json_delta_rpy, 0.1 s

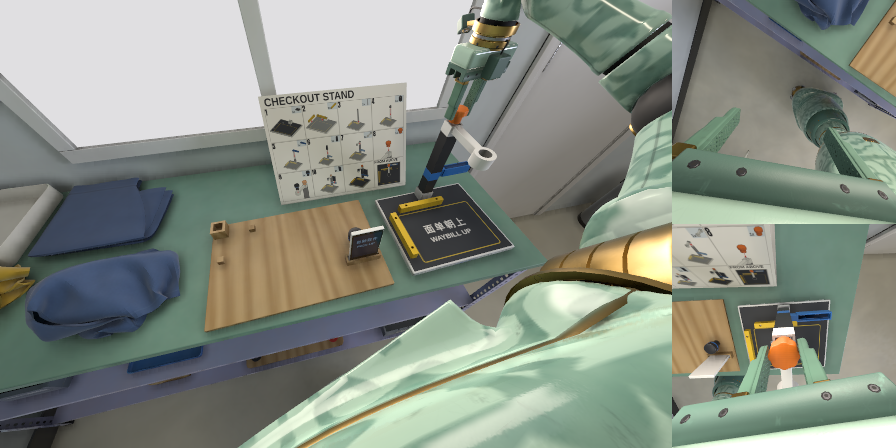R 450 -529 287, 0 0 -100, -10 -100 0, 36. L 276 366 346, 0 0 -100, 0 -100 0, 110. Base. Head -30 52. Camera 154 -38 530, 52 -31 -79, -51 -86 0

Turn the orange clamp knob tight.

{"right": {"rotation": {"roll": 0.0, "pitch": 0.0, "yaw": -6.0}, "grip": 0.44}}
